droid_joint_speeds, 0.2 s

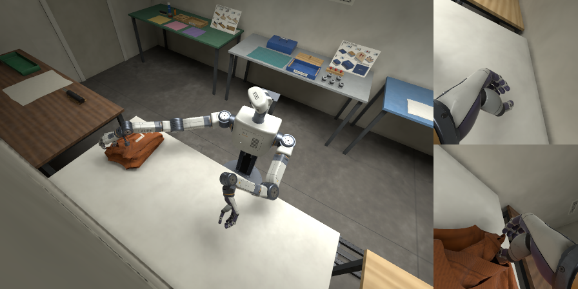R joints 72 57 -18 28 26 -48 -10, 584 -852 85, 7 -39 -92, 79 -54 29, 35, tips 15 22 124, 21 72 125, 4 72 126, -13 72 122, -27 73 109. L joints 69 3 -46 83 -1 -113 152, 710 73 175, 86 -18 -47, 1 -93 37, 24, tips 15 -27 124, 21 -66 125, 4 -67 125, -12 -67 122, -28 -69 109. Torso joints 522. Base. Camera 1035 116 1183, -59 -23 -77, -44 89 7

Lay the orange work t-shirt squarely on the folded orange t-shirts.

[-0.14, 0.03, 0.06, 0.08, 0.07, 0.15, 0.04, 0.64, 0.000, 0.000, 0.000, 0.000, 0.000, 0.000, 0.000, 0.000, 0.000, 0.000, 0.000, 0.000, 0.000, 0.000, 0.000, 0.00, 0.00, 0.00, 0.00, 0.00, 0.00, 0.00, 0.75, 0.000, 0.000, 0.000, 0.000, 0.000, 0.000, 0.000, 0.000, 0.000, 0.000, 0.000, 0.000, 0.000, 0.000, 0.000, 0.000, 0.000, 0.000, 0.00]
